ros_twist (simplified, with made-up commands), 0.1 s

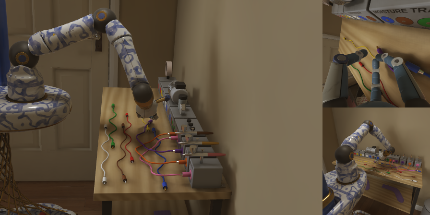R 559 15 51, 19 74 -64, -18 -62 -77, 15, tips 0 -32 147, 7 3 146, -6 2 145. Base. Camera 405 -1501 660, 13 93 -35, 99 -11 6

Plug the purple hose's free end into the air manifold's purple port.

twist: {linear: {x: 0.000, y: 0.000, z: 0.000}, angular: {x: 0.00, y: 0.00, z: 0.00}}
gripper: {position: 0.011}
thumb: {thumb_x: 0.000, thumb_y: 0.000, thumb_z: 0.000}
index: {index_x: 0.000, index_y: 0.000, index_z: 0.000}
middle: {middle_x: 0.000, middle_y: 0.000, middle_z: 0.000}
cmd_vel: {linear: {x: 0.000, y: 0.000}, angular: {z: 0.00}}
